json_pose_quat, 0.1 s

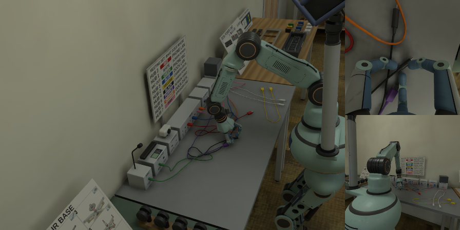R 371 33 809, -33 -25 -91, -89 40 21, 25, tips 0 -20 133, 18 10 133, -18 10 133. Base. Camera -65 1486 1977, 40 -73 -55, -90 -42 -9
{"arm": {"position": [0.371, 0.033, 0.809], "rotation": [0.212, 0.546, -0.811, 0.012], "gripper": 0.025, "thumb": [0.000, -0.020, 0.133], "index": [0.018, 0.010, 0.133], "middle": [-0.018, 0.010, 0.133]}, "base": [0.000, 0.000, 0.000]}

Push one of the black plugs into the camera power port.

{"arm": {"position": [0.370, 0.032, 0.802], "rotation": [0.211, 0.546, -0.811, 0.013], "gripper": 0.018, "thumb": [0.000, -0.014, 0.133], "index": [0.013, 0.007, 0.133], "middle": [-0.013, 0.007, 0.133]}}
